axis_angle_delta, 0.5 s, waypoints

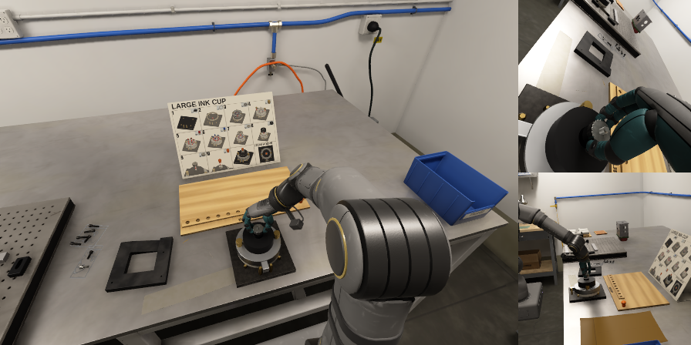R 413 27 109, 0 0 -100, 44 90 0, 22, tips 12 23 104, 20 57 105, 5 58 105. Base. Camera 21 136 660, 73 -21 -65, -27 -96 0

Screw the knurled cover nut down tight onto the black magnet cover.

position: -0.2 0.0 0.0; rotation: 0.00 0.00 -1.00 57.1; gripper: 0.8; thumb: 0.2 1.8 -0.6; index: -0.2 -0.9 -0.2; middle: 0.0 -0.9 -0.3
base: 0.0 0.0 0.0
